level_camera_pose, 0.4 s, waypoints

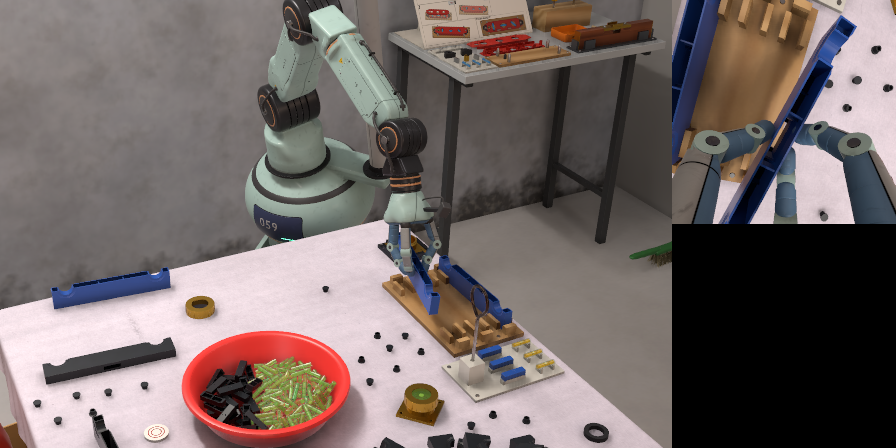R 160 976 1610, 11 93 -36, -96 1 -27, 18, tips 0 -18 147, 13 10 145, -13 10 146. Base. Camera 1068, 1 48 88, 100 -1 0
R540744653511593464404501473018t500500500i500500500m500500500 B500500500

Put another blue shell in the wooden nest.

R557751649518591462410500456004t500510496i496495497m505494497
